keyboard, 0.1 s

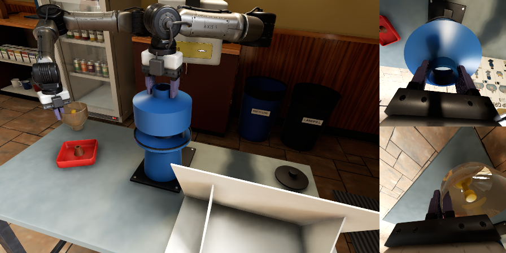R -491 469 761, 0 100 0, 75 0 66, 5. L -59 248 567, 1 100 0, 96 -1 -27, 57. Camera 552, 3 54 84, 100 -6 0

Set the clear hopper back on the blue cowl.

R> x5 L> d2 f7 x11
